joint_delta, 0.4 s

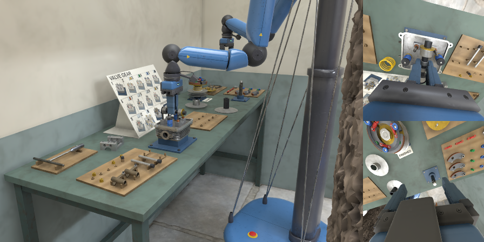R joints 20 28 81 0 -108 -20, 563 -393 265, 0 0 -100, 0 -100 0, 94. L joints 40 -3 100 0 -97 -29, 340 436 145, 0 0 -100, -20 98 0, 18. Torso joints 845. Base. Camera -433 1403 484, 57 -76 -30, -80 -60 0

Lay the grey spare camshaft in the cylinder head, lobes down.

R500500500500500500500 L499500499500503500483 B500500500
